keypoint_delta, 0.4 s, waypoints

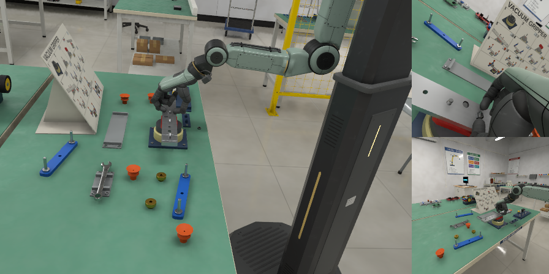R -64 548 1137, -4 100 0, -99 -4 10, 9, tips 22 36 129, 24 76 130, 8 52 90, -13 48 80. Base. Camera 1432, 6 48 87, 99 -11 0

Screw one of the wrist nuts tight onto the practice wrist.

R498499502501501510496500480t501499500i500499500m500500500r500500499 B500500500
